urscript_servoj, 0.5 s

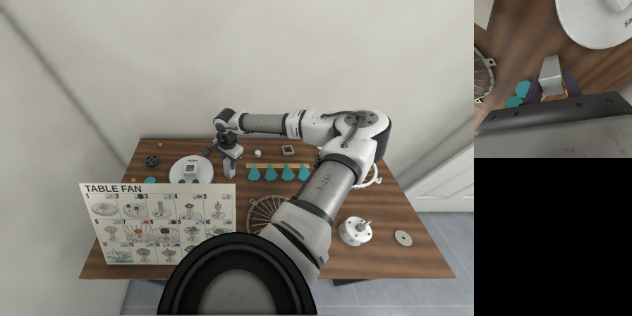R joints 47 98 -109 109 -88 69 -80, 705 32 84, 0 0 -100, 64 76 0, 39. Torso joints 675. Base. Head 0 52. Camera 246 0 700, 62 0 -78, 0 -100 0
servoj([0.8256, 1.7174, -1.9110, 1.9060, -1.5414, 1.2074, -1.3912])
rq_move(165)
set_torso([0.675])
set_base([0.000, 0.000, 0.0000])
set_head([-0.0009, 0.8998])

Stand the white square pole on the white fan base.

servoj([0.8327, 1.7412, -1.8841, 1.9172, -1.5131, 1.2244, -1.3849])
rq_move(255)
set_base([0.000, 0.000, 0.0002])
set_head([-0.0033, 0.8975])
